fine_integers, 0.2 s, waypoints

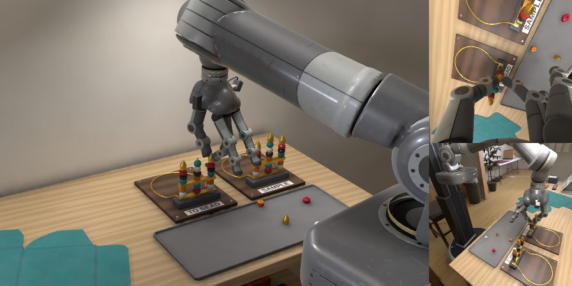R 711 -161 137, 0 0 -100, -99 -16 0, 6, tips 0 -16 176, 30 106 171, 0 13 178, -30 100 173. Camera -307 724 782, 68 -60 -42, -65 -76 3
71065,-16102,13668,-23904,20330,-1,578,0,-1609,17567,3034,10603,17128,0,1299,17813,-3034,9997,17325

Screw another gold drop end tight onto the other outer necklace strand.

71076,-16094,13555,-20117,24085,-10,0,0,-1075,17413,3034,10624,17113,0,583,17543,-3034,10002,17319
